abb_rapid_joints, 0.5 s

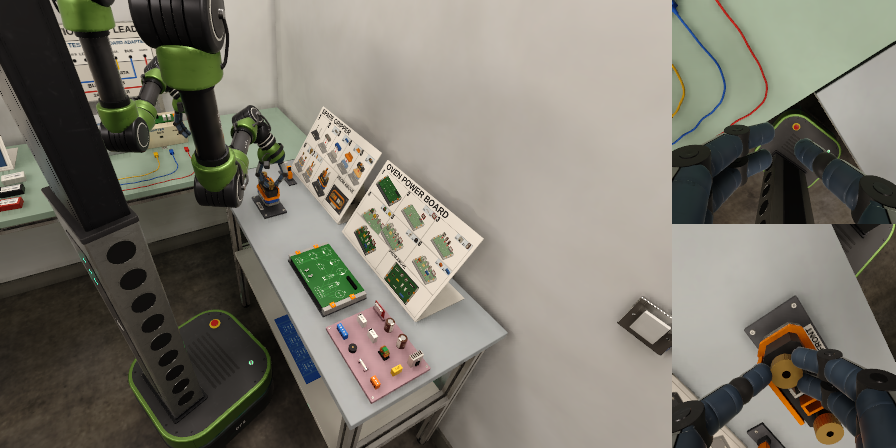R joints -42 2 97 -38 -95 -97, 415 0 131, -3 3 -100, -70 71 4, 16, tips 0 -18 145, 12 14 146, -12 17 147. L joints 45 -9 117 43 -111 94, 345 387 192, 0 0 -100, 55 -83 0, 16, tips 0 17 146, 12 -16 147, -12 -16 147. Torso joints 828. Base. Camera -244 -850 847, 59 49 -64, 68 -73 7
T_ROB_R: MoveAbsJ [-42.3,1.5,96.6,-37.9,-94.8,-96.7], vmax, fine, tool0;
T_ROB_R: g_MoveTo 16.1;
T_ROB_R: Set_thumb [0.0,-17.7,144.7];
T_ROB_R: Set_index [11.5,14.2,145.8];
T_ROB_R: Set_middle [-11.5,16.7,146.6];
T_ROB_L: MoveAbsJ [45.0,-8.6,117.1,42.6,-111.4,93.7], vmax, fine, tool0;
T_ROB_L: g_MoveTo 15.7;
T_ROB_L: Set_thumb [0.0,16.9,145.9];
T_ROB_L: Set_index [11.5,-15.7,146.7];
T_ROB_L: Set_middle [-11.5,-16.2,146.6];
Set_torso [827.5];
Set_base [0.0,0.0,0.0];

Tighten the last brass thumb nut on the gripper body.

T_ROB_R: MoveAbsJ [-42.3,1.8,96.4,-37.9,-95.2,-96.5], vmax, fine, tool0;
T_ROB_R: g_MoveTo 23.6;
T_ROB_R: Set_thumb [0.0,-20.6,144.7];
T_ROB_R: Set_index [11.5,19.3,145.8];
T_ROB_R: Set_middle [-11.5,20.2,146.6];
T_ROB_L: g_MoveTo 15.6;
T_ROB_L: Set_thumb [0.0,16.8,145.9];
T_ROB_L: Set_index [11.5,-15.5,146.3];
T_ROB_L: Set_middle [-11.5,-16.1,146.2];
Set_base [-0.1,-0.1,0.0];
